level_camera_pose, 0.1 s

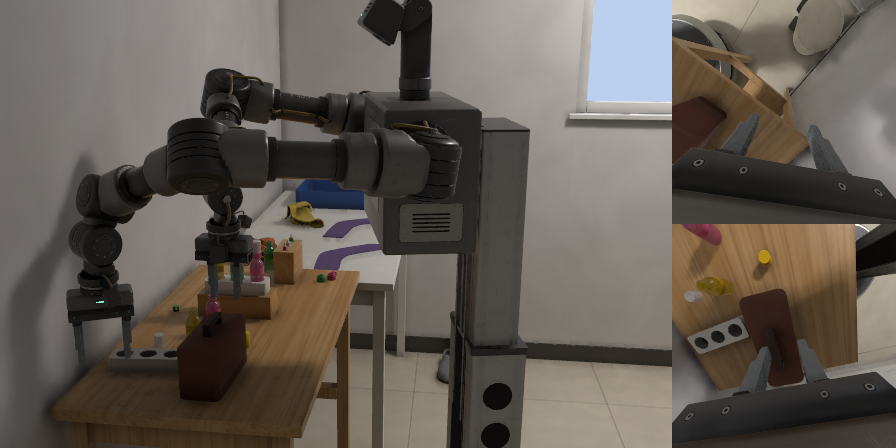R -231 549 1524, -1 100 0, 98 1 -18, 38. L -419 581 1293, 0 100 0, -95 0 -31, 68. Camera 733, 0 26 97, 100 0 0
R442637631499600500598501482038 L395645573500600500405500469068

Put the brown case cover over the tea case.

R450634638500600500598500482038
